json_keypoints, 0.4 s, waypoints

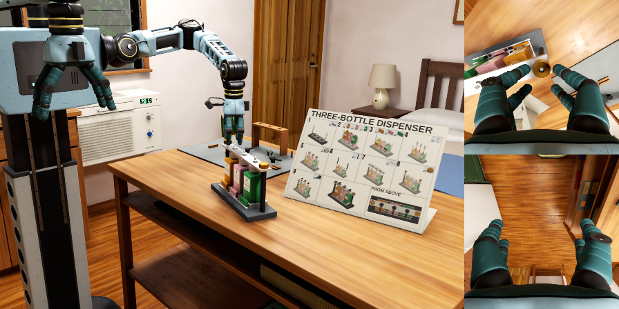R 555 -125 383, 0 0 -100, 0 100 0, 112, tips 19 -66 131, 19 66 131, -19 66 131, -19 -66 131. L 369 457 174, 0 0 -100, -81 59 0, 33, tips 19 24 131, 19 -25 131, -19 -24 131, -19 24 131. Base. Camera 1353 -445 548, -70 64 -31, 67 74 1
{"right": {"points": [555.1, -125.2, 502.7, 555.0, -191.2, 382.7, 555.2, -59.5, 382.6], "thumb": [18.6, -65.9, 131.1], "index": [18.6, 65.7, 131.2], "middle": [-18.6, 65.7, 131.2], "ring": [-18.6, -65.7, 131.2]}, "left": {"points": [369.9, 456.5, 293.7, 348.0, 472.0, 173.8, 390.8, 441.0, 173.6], "thumb": [18.9, 24.2, 131.5], "index": [18.6, -24.8, 130.8], "middle": [-18.6, -24.2, 131.2], "ring": [-18.6, 24.2, 131.2]}, "base": [0.0, 0.0, 0.000]}

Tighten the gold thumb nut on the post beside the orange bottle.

{"right": {"points": [554.6, -125.8, 502.8, 554.6, -191.7, 382.9, 554.8, -60.0, 382.8]}, "left": {"points": [370.1, 456.6, 289.7, 351.1, 470.1, 169.8, 388.5, 443.4, 169.7], "thumb": [18.9, 18.2, 131.5], "index": [18.6, -19.8, 131.8], "middle": [-18.6, -19.2, 131.2], "ring": [-18.6, 19.2, 131.2]}, "base": [-0.5, 0.0, 0.000]}
